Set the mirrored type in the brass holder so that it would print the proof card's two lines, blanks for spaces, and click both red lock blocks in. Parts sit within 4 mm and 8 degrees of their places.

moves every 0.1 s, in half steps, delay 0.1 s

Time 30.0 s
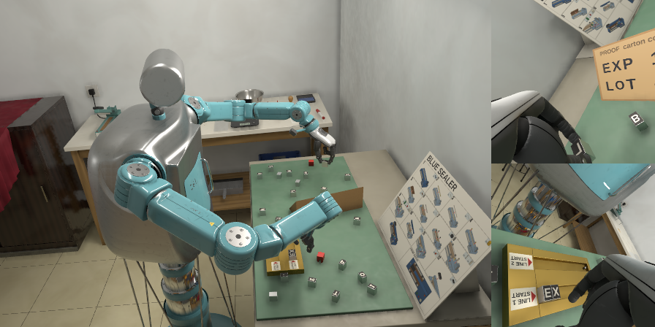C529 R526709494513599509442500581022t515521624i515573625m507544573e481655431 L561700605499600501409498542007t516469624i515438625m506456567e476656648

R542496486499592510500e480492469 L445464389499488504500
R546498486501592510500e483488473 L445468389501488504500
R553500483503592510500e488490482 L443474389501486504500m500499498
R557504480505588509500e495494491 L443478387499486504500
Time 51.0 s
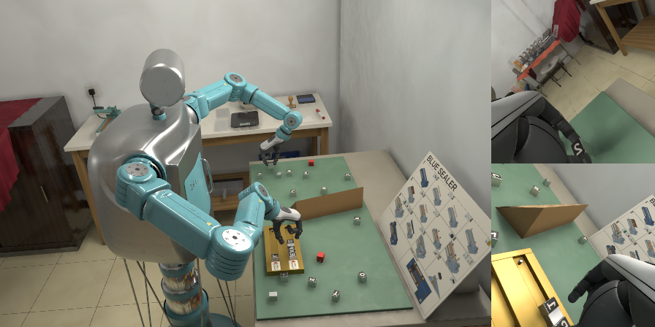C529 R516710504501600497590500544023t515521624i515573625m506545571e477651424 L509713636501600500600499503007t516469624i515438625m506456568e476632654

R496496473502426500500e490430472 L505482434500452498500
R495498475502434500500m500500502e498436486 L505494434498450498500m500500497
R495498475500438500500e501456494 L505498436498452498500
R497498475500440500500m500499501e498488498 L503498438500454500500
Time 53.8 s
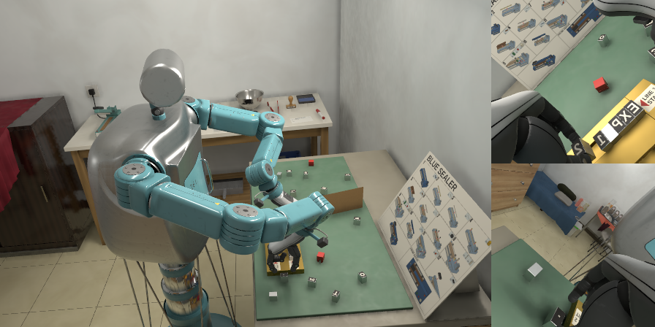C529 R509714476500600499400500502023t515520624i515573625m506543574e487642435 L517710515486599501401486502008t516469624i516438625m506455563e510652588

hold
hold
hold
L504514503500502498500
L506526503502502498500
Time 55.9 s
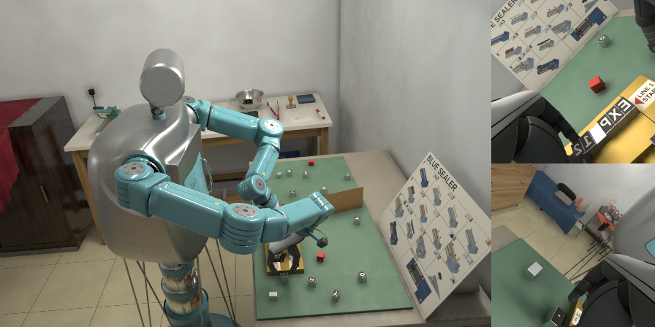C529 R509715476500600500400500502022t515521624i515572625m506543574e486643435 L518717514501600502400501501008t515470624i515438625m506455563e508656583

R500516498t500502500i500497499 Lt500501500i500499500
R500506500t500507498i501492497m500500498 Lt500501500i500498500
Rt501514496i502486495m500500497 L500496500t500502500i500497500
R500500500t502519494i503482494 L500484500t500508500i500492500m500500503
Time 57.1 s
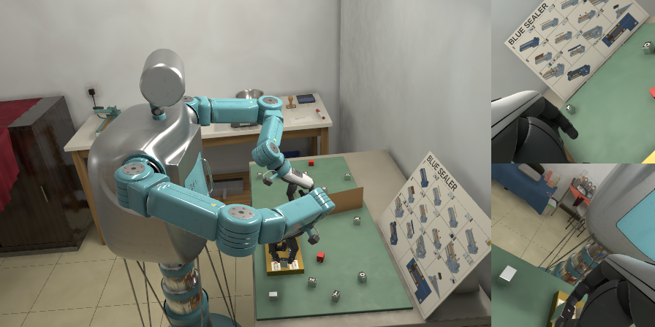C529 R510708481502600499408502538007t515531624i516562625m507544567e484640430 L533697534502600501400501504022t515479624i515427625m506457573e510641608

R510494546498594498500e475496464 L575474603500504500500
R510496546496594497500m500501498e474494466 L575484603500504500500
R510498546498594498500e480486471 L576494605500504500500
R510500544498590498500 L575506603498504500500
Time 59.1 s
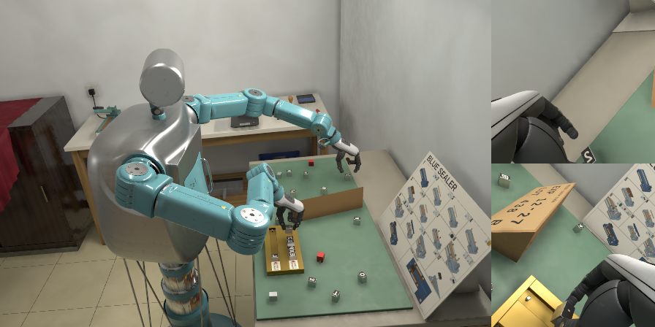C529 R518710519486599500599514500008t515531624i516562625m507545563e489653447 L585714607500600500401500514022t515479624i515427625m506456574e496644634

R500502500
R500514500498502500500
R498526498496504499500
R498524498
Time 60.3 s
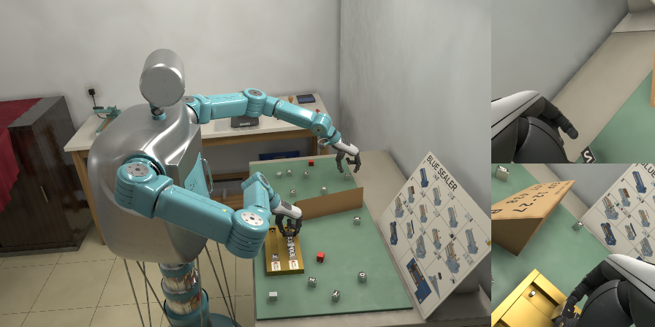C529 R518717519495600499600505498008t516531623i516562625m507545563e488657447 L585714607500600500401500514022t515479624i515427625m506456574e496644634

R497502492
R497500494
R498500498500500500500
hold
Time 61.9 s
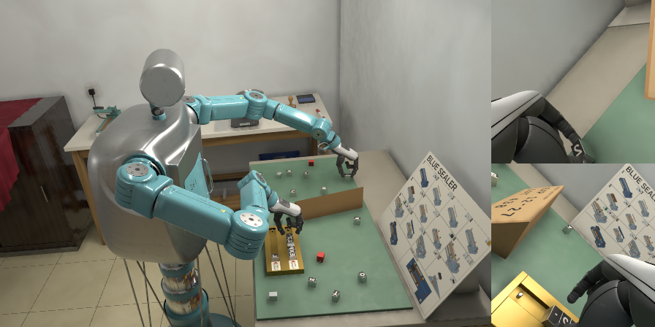C529 R519711515501600498600499493020t516523624i516572625m507544567e488655444 L585718607500600500401500515008t515470624i515438625m506456571e496646633

R572454429502552500500e502474486 L476412468m500500497
R577470424500556500500m500499503e503484494 L457412444500498502500t502482494m500500497
R579480422500558500500e504488503 L440426425501496504500e490460517
R579494422500558500500e505494509 L431442414501496506500m500500497
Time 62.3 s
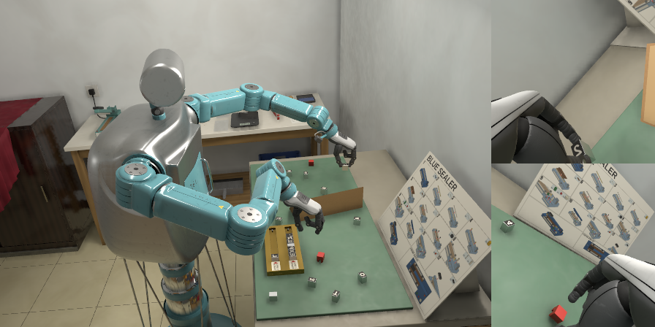C529 R534701501500600499591500458022t515521624i515573625m507544573e488649442 L580702600500600500401500513008t515470624i515439625m506456568e494639639

R579506422500558500500 L428450407499496506500
R579520422500558498500 L426460405499496506500
R577532426500556498500 L425468403501496506500m500499497
R568542433498548498500 L423480400501494506500e529488466
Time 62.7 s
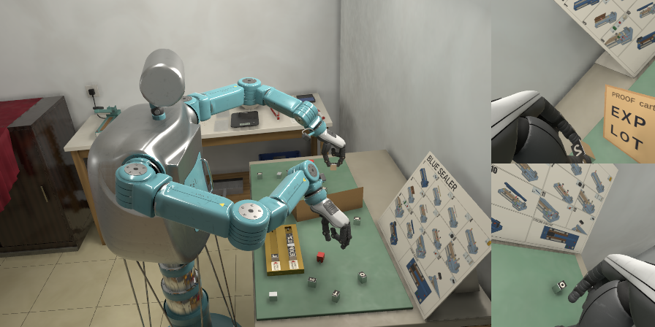C529 R551702484499600501564501423022t515521624i515573625m507543574e490649445 L564691581496600500401496510008t515470624i515439625m507456565e494634639

R558548443498540498500 L423490398499494506500e534490456
R542548459498530498500 L423502400499496508500
R525540477498518498500 L423514400501496506500
R514524490498508498500 L423524402501496506500
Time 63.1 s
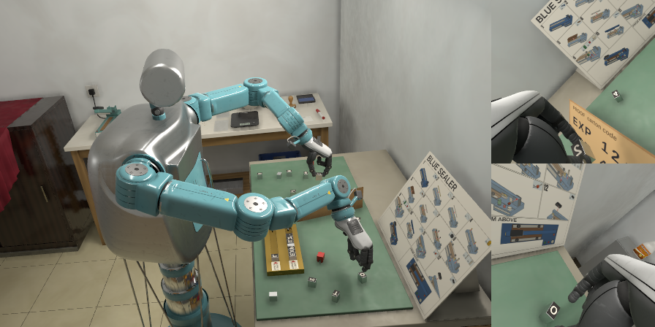C529 R563710472499600501539501408022t515521624i515573625m507543574e492651457 L550688562493600500400493506008t515470624i515439625m507455563e501632630

L424534405499496506500e538520418
L426544407499496506500e532526414
L430550409499496506500e527532411
L438556421499496504500
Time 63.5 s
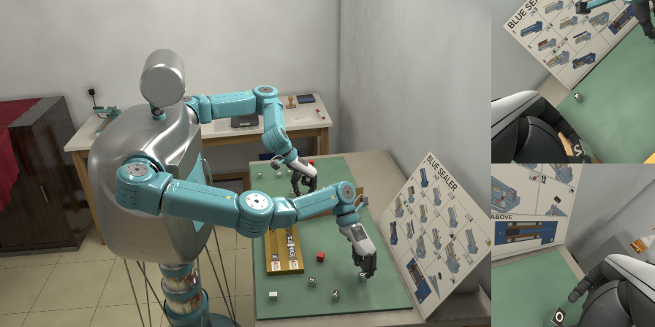C529 R565714470500600500534500406022t515521624i515573625m507543574e492652461 L531695539489599500401489503008t515470624i515439625m507455563e509637613

L447558432499496504500
L462550452
L476540470
L490524486
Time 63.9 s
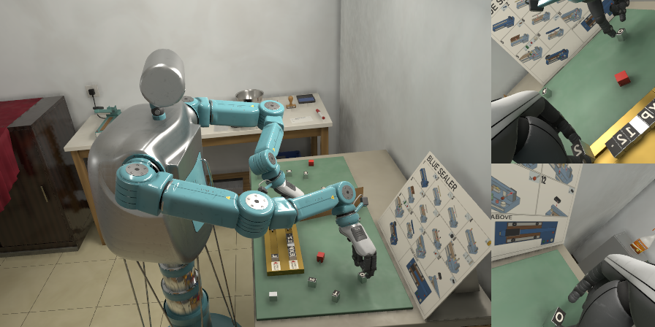C529 R565714470500600500534500406022t515521624i515573625m507543574e492652460 L520706525486599500401486500008t515470624i515439625m507455563e511646597

hold
hold
hold
hold
L500514500502498498500
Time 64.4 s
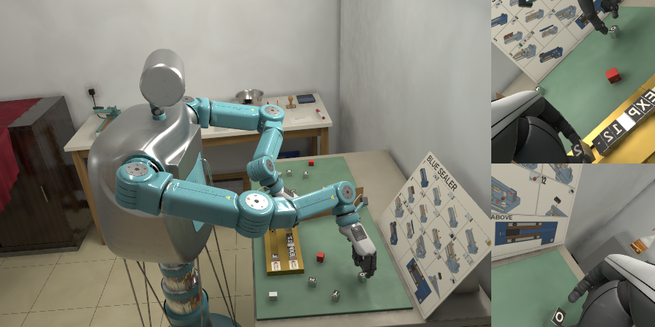C529 R565714470500600500534500406022t515521624i515573625m507543574e492652460 L518710523486599500401486500008t515470624i515439625m507455563e511648595

L502528500505498495500
L502526500
L500516500502500498500
L504508501
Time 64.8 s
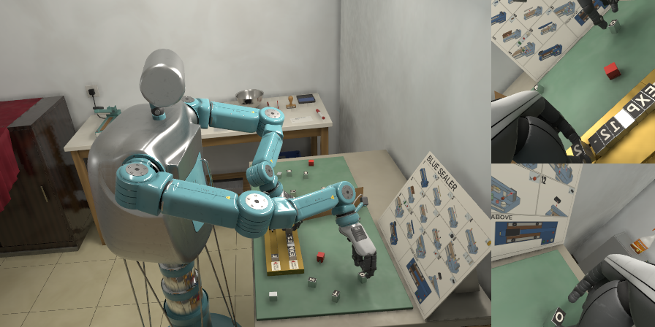C529 R565714470500600500534500406022t515521624i515573625m507543574e492652460 L518714523488599502401488499008t515470624i515439625m507455563e510650593

L506502499500500498500
L502502498499500490500
L496506499499500482500e500502488
L494508497500500482500
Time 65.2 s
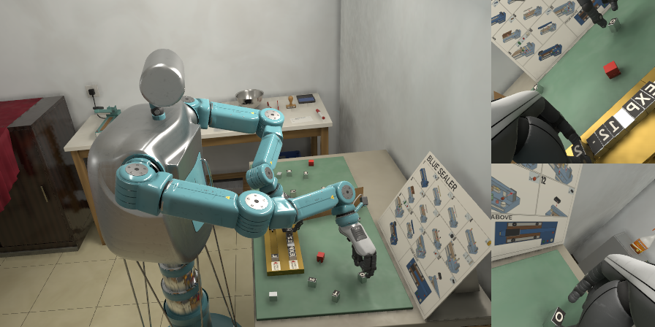C529 R565714470500600500534500406022t515521624i515573625m507543574e492652460 L519716523491600502400491499008t515471624i516440625m507455563e510651593

L495508495500500484500
L495506491
L499502492
L501500494
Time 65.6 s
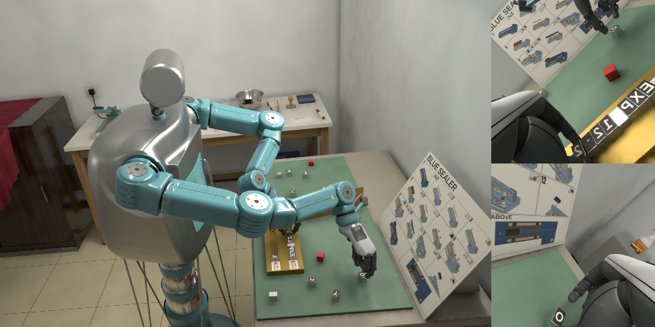C529 R565714470500600500534500406022t515521624i515573625m507543574e492652460 L518717522502600502400502499008t515471624i516440625m507455563e510652589

hold
hold
hold
Le491524505
Le482550514
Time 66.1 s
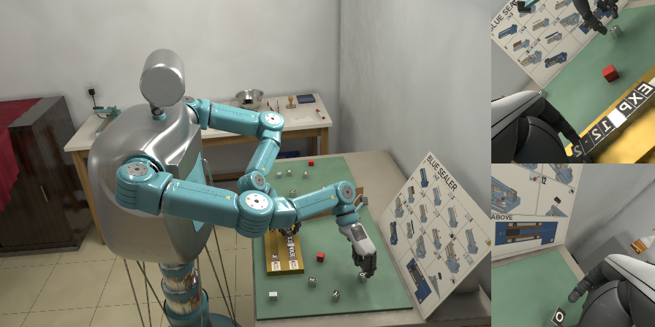C529 R565714470500600500534500406022t515521624i515573625m507543574e492652460 L518717521502600502400502499008t515471624i516440625m507455563e510652589

L498500498e476562515
Le472562512
Rt500501500i500499500 Lt502483495i503516494e469558508
R498512498500498500500t500506500i500494500 Lt501492498i501507498
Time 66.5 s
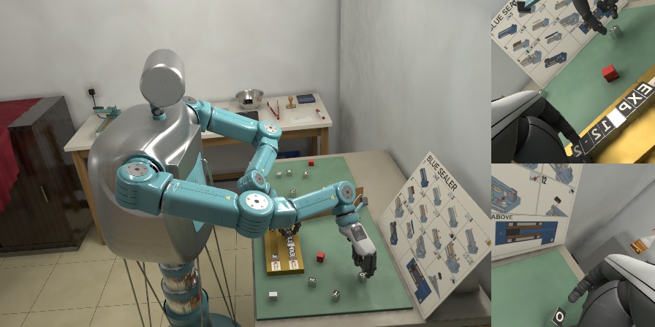C529 R565714470500600500534500406022t515521624i515573625m507543574e492652460 L518717521502600502400502499008t515471624i516439625m507455563e505664592

R498532498500496500500t500512500i500488500 L500498500t500501500i500499500
R501534496t500501500i500498500
R500520498t500507499i501493499m500500499 Lt500502500i500499500
R500508500t501514496i502487496m500500497 Lt500502500i500499500
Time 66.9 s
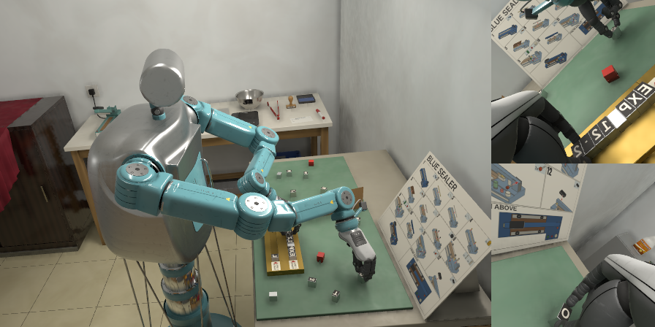C529 R565719470500600500535500406010t515529624i515565626m507543574e492655461 L518717521502600502400502499011t514472624i515437625m507455563e503668593

Rt502521494i503480494 Lt500504500i500497500
Rm500500497 L500488500t501507500i500491500m500501505
R500498500m500500497 L500476500t501506500i500491500m500501504
R500488500m500500497 L500474502500526500500m500501509
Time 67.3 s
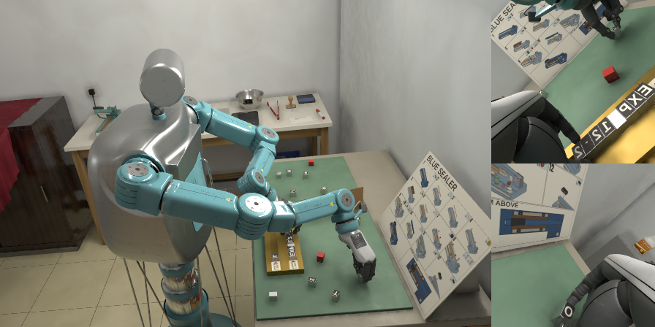C529 R565720470500600500535500406007t515531624i516562625m507543571e492655462 L518716521502600502400502499016t514476624i515434625m507455563e503667593

R500474500m500500497 L497480508500560500500t500501500
R485454508502490500500m500500497 L496486512500584500500m500500506
R463438519504478501500e493476422 L496490512500592502500
R440446528504466503500m500500497e484476411 L494494511500594502500m500500502
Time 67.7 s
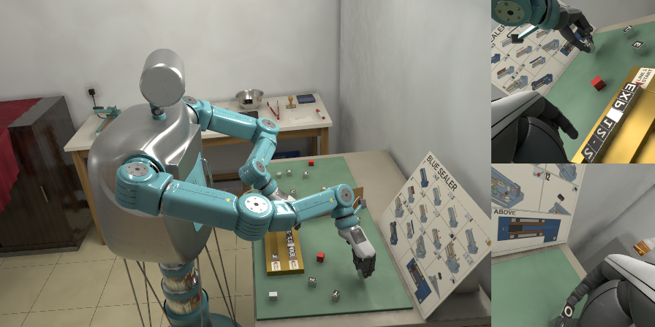C529 R564714471500600500538500408007t515531624i516562625m507543567e492653457 L518711522503600501407502536023t515480624i515427625m507457572e505661603

R418470539504454503500 L494494513500596502500
R405488545505446505500 L496496516500596502500
R405494543505446507500m500501498 L496496514500594502500e508426529
R412498540505450507500 L496496512500586502500e518414502
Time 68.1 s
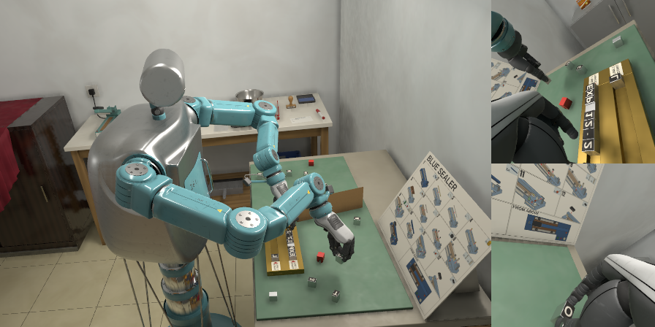C529 R548707478498600503565503424007t515531624i516562625m507543564e486651439 L516710525502600501452500588023t515480624i515427625m507457574e504650618

R424502538503456506500 L503496510500574502500
R431502535503460506500 L505498509500566502500
R431502535503460505500e483498475 L501498510500568502500e502522488
R422504540503454506500e485496478 L494498511500580502500e500544482
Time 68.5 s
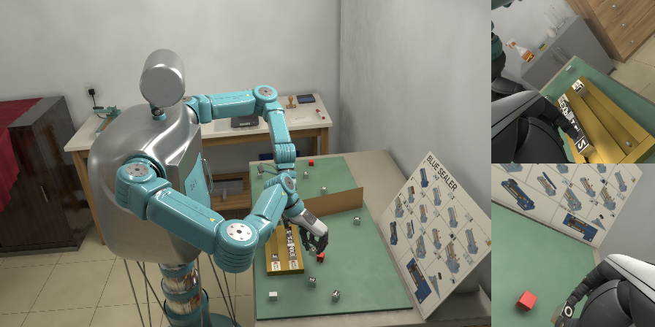C529 R531706486493600504586508450007t515531624i516562625m507544563e482652430 L516710528502600500507500600023t515480624i515427625m507457574e507637618

R415506543503452506500e486500482 L492500515500588502500e507536465
R416510541501452506500e488506486 L494498515500594500500e513520449
R426512536501458506500e493508493 L494498517500598500500e517510438
R444516529501468506500e494508497 L493500519502598500500e518504430
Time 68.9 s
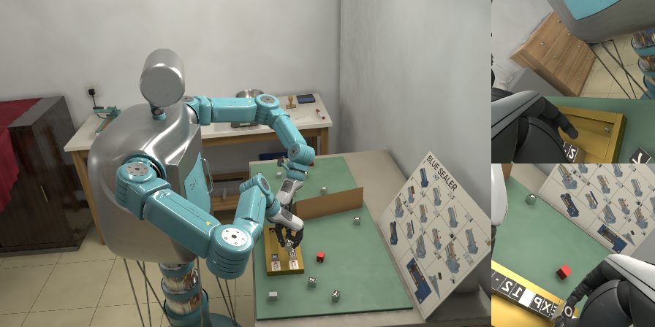C529 R513707495489599502598511483007t515531624i516562625m507544563e479652426 L515709531500600499565500576023t515480624i515427625m507457574e508644611

R463518519501478504500 L493502521502598500500e514500429
R483512510 L493502523502598498500e511494433
L492504529502596498500e510486443
R500500500500500500500 L491508533502588498500e506482458
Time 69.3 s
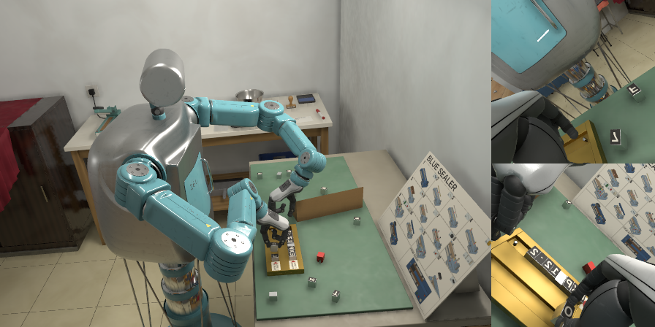C529 R504711499486599501599514500007t515531624i516562625m507544563e478654426 L513709535499600499599501514023t515480624i515427625m507457574e511645597

L491512535500574498500e503490478
L489518535500550498500e500498498
L490522531502528498500
L496514518
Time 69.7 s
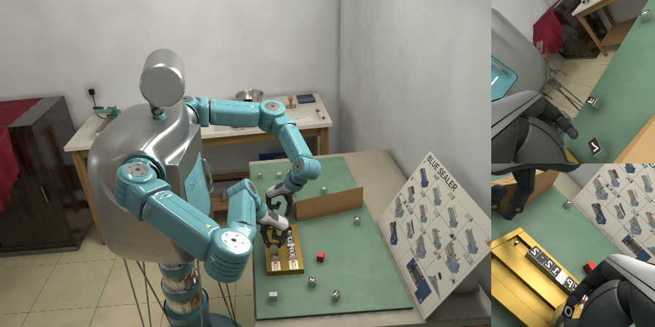C529 R504711499486599501599514500007t515531624i516562625m507544563e478654426 L511712542500600499592500461023t515480624i515427625m507457574e512643592

L499504504500502500500
L500500500
hold
R500504500
R500516498496502497500
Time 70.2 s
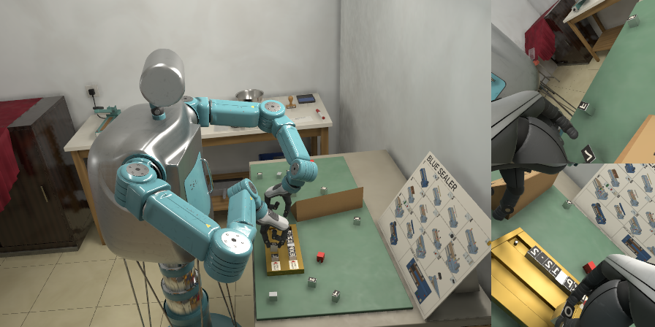C529 R504711499486599501599514500007t515531624i516562625m507544563e478654426 L510714545500600500590500457023t515480624i515427625m507457574e512643593

R501526496494504497500
R500522498496502499500
R500514500
R504506501
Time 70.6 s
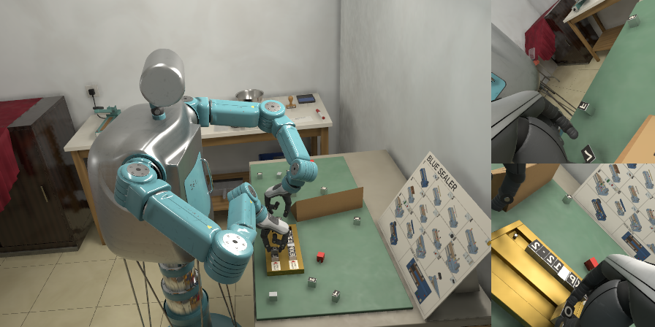C529 R504715499487599498599513498007t515531624i516562625m507544563e478656427 L510714545500600500590500457023t515480624i515427625m507457574e512643593

R506504499501500496500
R502506498500500488500
R494508497499500482500
R492508497500500482500
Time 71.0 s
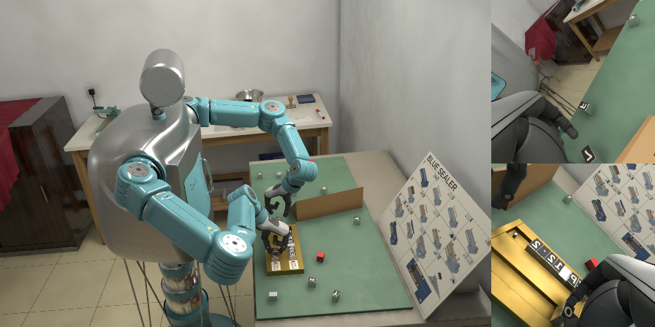C529 R505716499491600498600509498007t515531624i516562625m507544563e477657427 L510714545500600500590500457023t515480624i515427625m507457574e512643593

R495506495500500486500
R495502491499500492500
R497502492
R499502494
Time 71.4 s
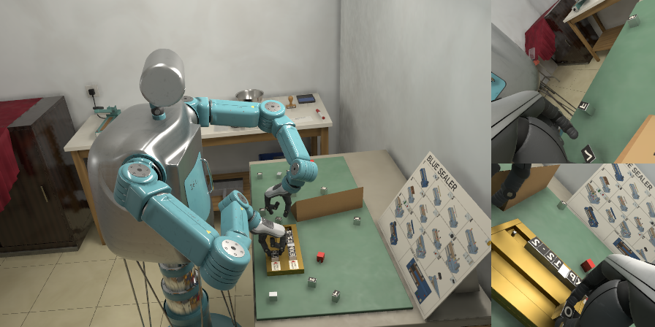C529 R504717497501600498600499498007t515531624i516562625m507544563e475659426 L510714545500600500590500457023t515480624i515427625m507457574e512643593

hold
hold
R501500496t501512497i501489497 L500520498500502500500t500497500i500503500
R500500498t500503499i500497499 L498536498500504500500t500491500i500509500
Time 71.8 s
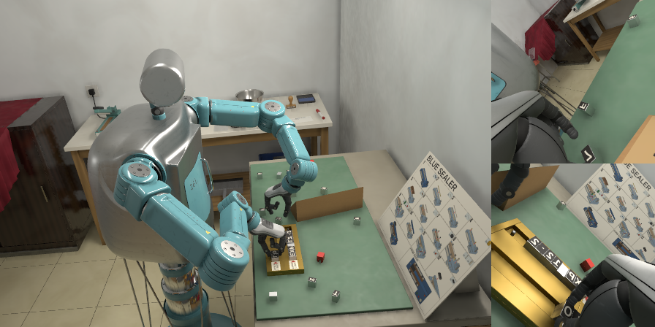C529 R504717497501600498600499498007t516531624i516562625m507544563e475659425 L510714545500600500590500457023t515480624i515427625m507457574e512643593

Rt500499500i500501500 L498532498t500489500i500511500
Rt500499500i500501500 L500516500t500495500i500505500
R500500498t500498500i500502500 L502506500t500496499i500505499m500500499
R500496498t500498500i500502500 L500502500t501490497i502511496m500500497
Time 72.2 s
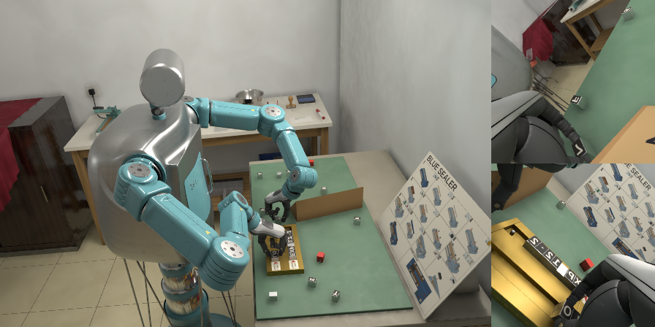C529 R504717497501600498600499498010t516529624i516564625m507544563e475659426 L510719544500600500590500455010t515471624i515436625m507457574e511647592

R500484500t499493500i500507500m500499503e506486499 Lt502482495i503518494
R503470496502498500500t500493500i500508500m500499506e505476493 L500496500t502483495m500500497
R521448479502484500500t500494500m499499508 L500484500t502483495m500500497
R543434453500468502500t500497500 L503468496502498502500m500500497
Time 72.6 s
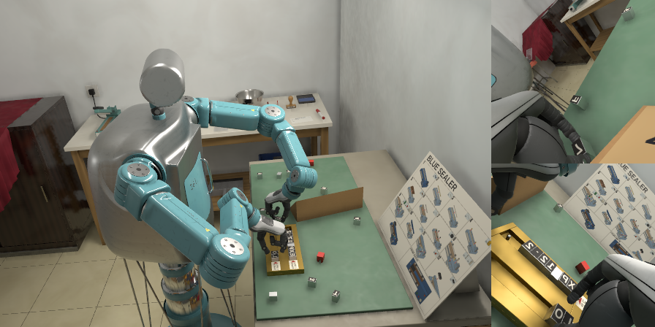C529 R505713496501600498600499500020t516523624i516571625m507543567e475657425 L510719544500600500590500455007t515469624i516438625m507456571e511647592

R560438434500454502500i499501500m499500505 L511448477503484505500m500500497
R572452421500446502500m500500504 L518438454505466509500m500500497e504476470
R579470414502442500500m500500502 L527460437504454513500e501492452
R579488414502440500500m500501502e460446466 L532490432502450514500m500500497e496514441
